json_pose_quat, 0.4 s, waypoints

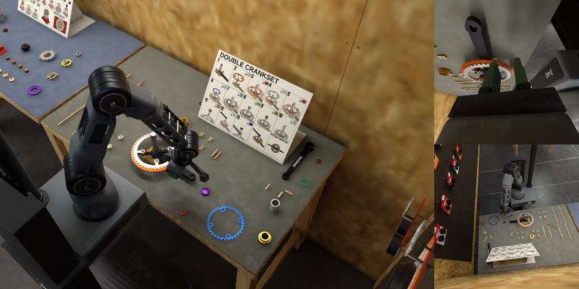R 307 -127 111, -6 32 -95, -98 -19 -1, 27. Base. Camera -281 -723 1273, 51 36 -78, 58 -82 0
{"arm": {"position": [0.307, -0.127, 0.111], "rotation": [0.107, -0.763, 0.625, 0.124], "gripper": 0.027}, "base": [0.000, 0.000, 0.000]}

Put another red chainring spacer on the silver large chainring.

{"arm": {"position": [0.243, -0.193, 0.085], "rotation": [0.136, -0.784, 0.576, 0.187]}}
